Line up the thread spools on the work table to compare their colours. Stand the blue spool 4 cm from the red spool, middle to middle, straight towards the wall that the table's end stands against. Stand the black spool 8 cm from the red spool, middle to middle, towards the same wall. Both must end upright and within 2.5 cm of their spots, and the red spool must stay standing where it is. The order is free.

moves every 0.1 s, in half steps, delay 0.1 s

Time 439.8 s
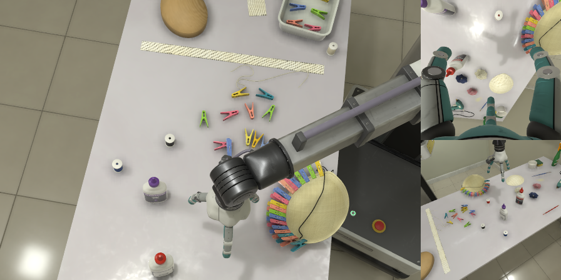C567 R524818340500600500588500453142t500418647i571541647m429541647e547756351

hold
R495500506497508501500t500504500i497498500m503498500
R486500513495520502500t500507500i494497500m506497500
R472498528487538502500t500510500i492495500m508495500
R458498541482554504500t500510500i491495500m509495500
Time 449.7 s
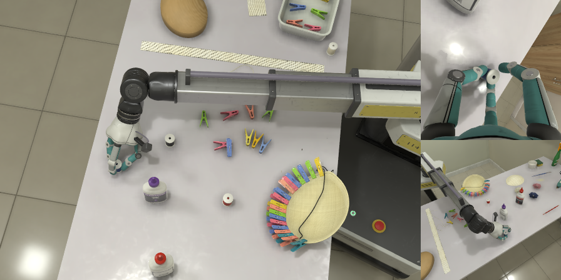C567 R456871390477579443405469495024t500484647i522512647m484510649e495823424

Rt500501500m506496498
Rt500502499
Rt500504499
R502494501495500502500t500505498
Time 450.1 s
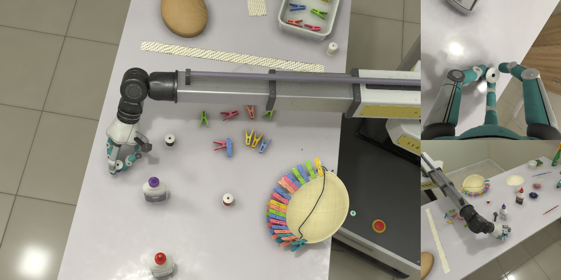C567 R456871390477579443405469495022t500483647i522512647m487509649e495823424

R505486503489500503500t500505498
R521474507483500507500
R540466510478498509500
R571462514475496509500
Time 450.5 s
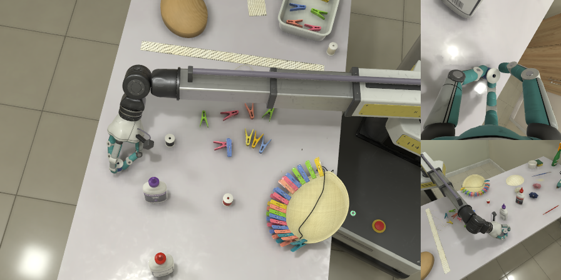C567 R458869390475575438406467497021t500485647i522512647m487510649e498823427

R597466517478492507500
R613472512484492505500
R617480500488492505500
R614486480491492504500
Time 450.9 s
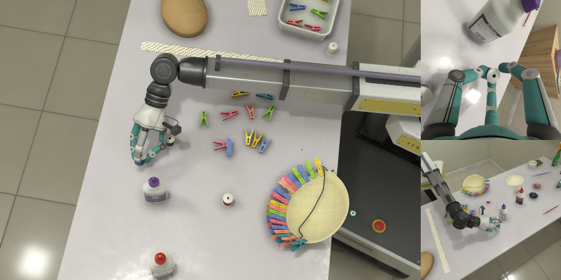C567 R475862393475563427408462499021t500485647i522512647m487510649e516823435

R610488462493490501500
R598494441496490500500
R591496425497492501500
R583500414500492500500
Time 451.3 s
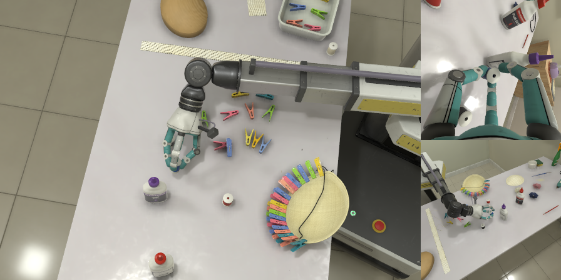C567 R498859386478559422409460495021t500485647i522512647m487510649e536823431

R579502413501492498500
R576506411503492499500
R576508415504492500500
R572512427507492499500
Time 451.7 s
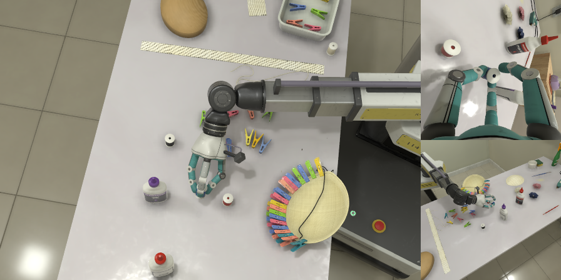C567 R514860368482560422409460490021t500485647i522512647m487510649e550823416

R561516444511494497500
R540518467511496497500
R522516489510498498500
R509510500
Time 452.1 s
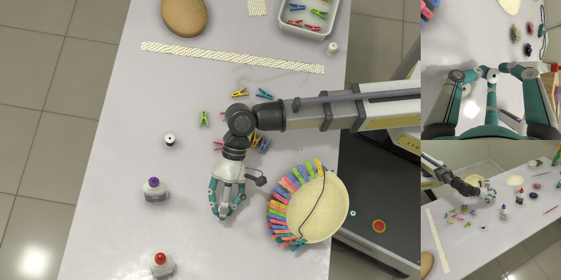C567 R527863356486565425409462484021t500485647i522512647m487510649e560823405

R502504501503500499500
hold
hold
hold
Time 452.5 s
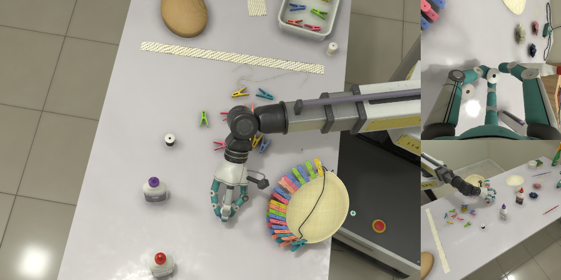C567 R528864356487567427409463483021t500485647i522512647m487510649e561823404

R502506501504500500500
R503514504508500497500
R502518505513500498500
R500520504514500498500
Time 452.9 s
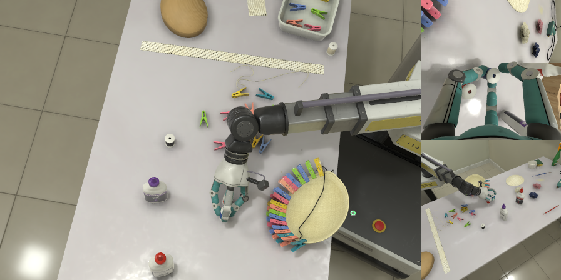C567 R528866357487570430408465481021t500485647i522512647m487510649e561823403

R501520503514500498500
R501518503513500498500
R501514503511500497500
R500512500508500497500
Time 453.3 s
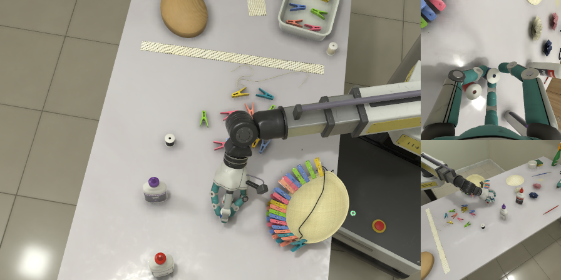C567 R528870357488577437408468478021t500485647i522512647m487510649e560823400

R500508500507500499500
R500506500
R500504500503500499500
hold
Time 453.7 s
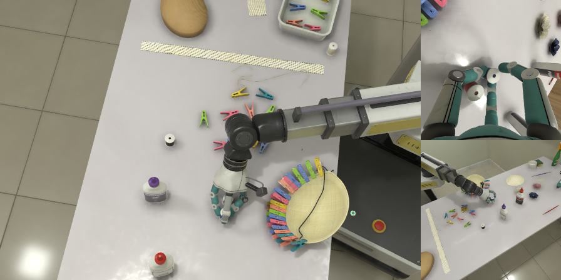C567 R528871358489579440408469477021t500485647i522512647m487510649e560823398

hold
hold
Rt500499500m502498499
R500498500t500499500m500499500
R500498500499500502500i501500500m499500500
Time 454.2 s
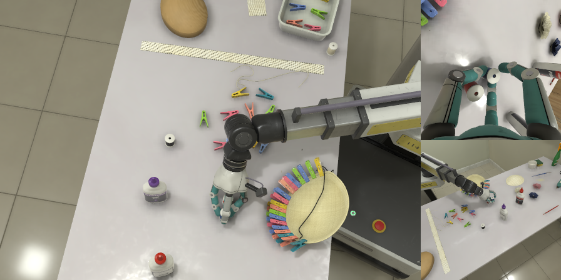C567 R528872358489580440408470476021t500485647i522512647m487510649e559823398

Ri501501500
R500500500t500499500i502501500m499501500
Ri502501500m499501500
Rt500495500i505503500m496502499
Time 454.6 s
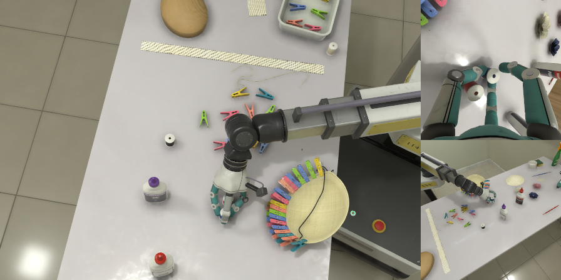C567 R528871358489579440408469476024t500483647i523513647m486511650e560823398

Rt500491500i507504500m492503498
Rt500489500i509505500m488505498
Rt500488500i510506500m488505498
Rt500489500i510506500m489505499
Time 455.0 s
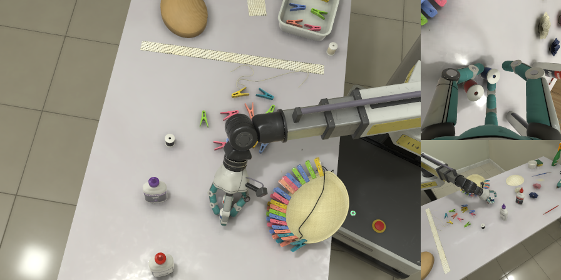C567 R528872358489579440408469476040t500475647i529517647m479513648e560823398

Rt500489500i510506500m490505499
Ri506504500
Ri502502500
R501494503496500500500i499500500
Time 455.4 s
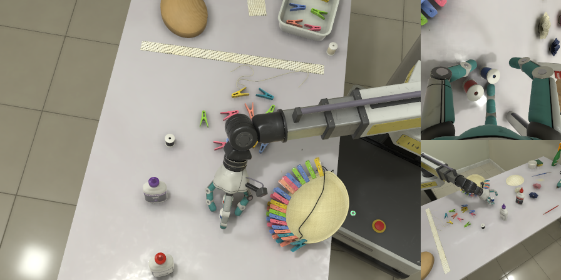C567 R528872358489579440408469476066t500462647i540523647m467519647e560823398

R501488507491500500500i498499500
R502478513483500502500
R502470514478500504500i498498500
R500458518470504505500i497498500
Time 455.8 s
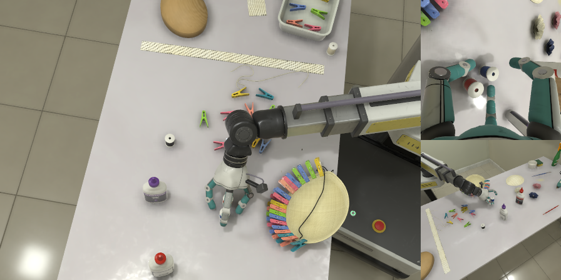C567 R528869359488575435408467478067t500460647i539523647m465520646e560823402

R497450519468506506500i497498500
R487450534469514507500i497498500
R477458553474522507500
R466476579487526504500i498499500
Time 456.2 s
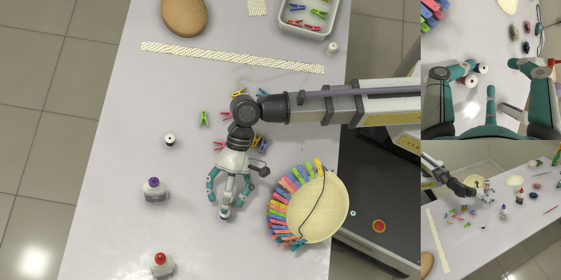C567 R527860363482560422409460490065t500460647i536521647m465520646e563823412

R458494593497528501500
R452506601503526499500
R451508603505526498500
R449508602504526497500
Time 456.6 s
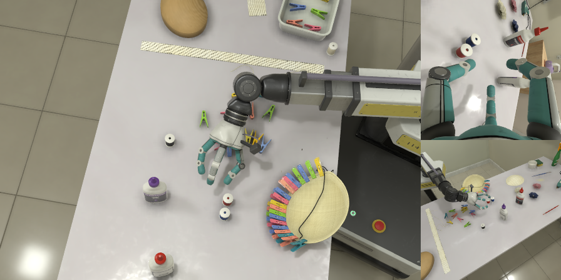C567 R519857381467556424409459509064t500460647i535520647m465520646e564823426

R448508599504526497500
R445506598504524497500
R444506595504522500500
R447506581504520500500
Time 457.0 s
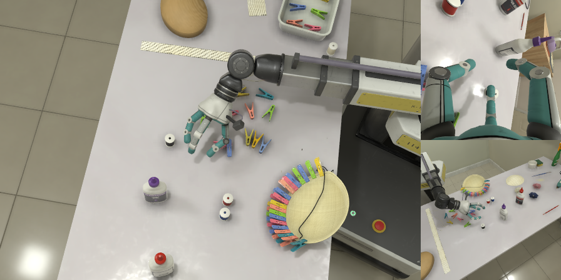C567 R508858402455558432412460524064t500460647i535520647m465520646e560823439

R452508563504518497500
R462510539505514496500
R471510517505508496500
R485508503
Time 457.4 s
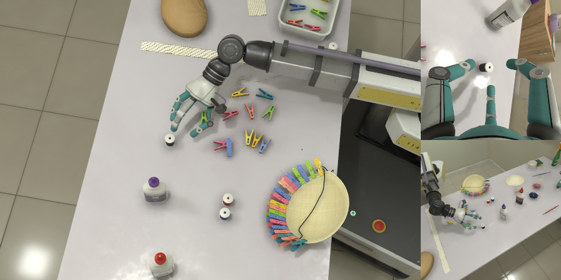C567 R498860416448560440415461534064t500460647i535520647m465520646e554823447

hold
hold
hold
hold
R497506494504500497500t500502500i498499500m501499500
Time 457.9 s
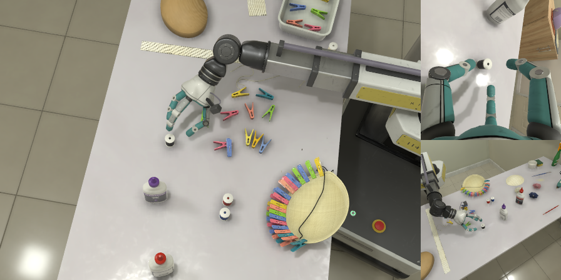C567 R496861416448562441414461534064t500460647i535520647m465520646e552823447

R492516489509502496500t500505500i495497500m504498500
R485526481514502491500t500505500
R482530477515500488500t500506500i495497500m504498500
R481532476516500486500i496498500m504498500
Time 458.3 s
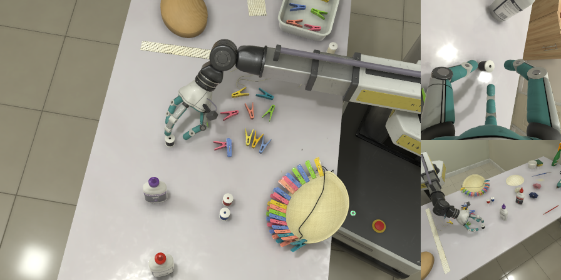C567 R494865414451568446413463532055t500465647i530518647m468518646e550823443

R483530480516500486500t500501500i499499500m500499500
R488526485514500487500t500505499i494496498m506496499
R490520488510500489500t500501500i499500500m502499500
R495514493508500493500
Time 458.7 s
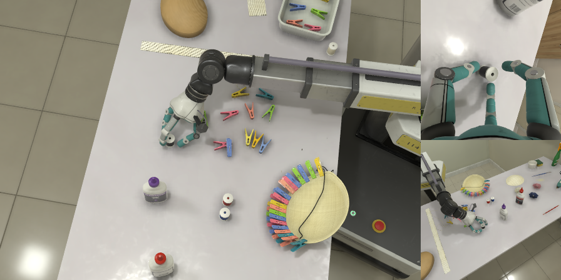C567 R491871410458578453410468529045t500470646i526515646m472516646e542823436

R496510495507500495500
Rt500499500
Ri501500500
hold
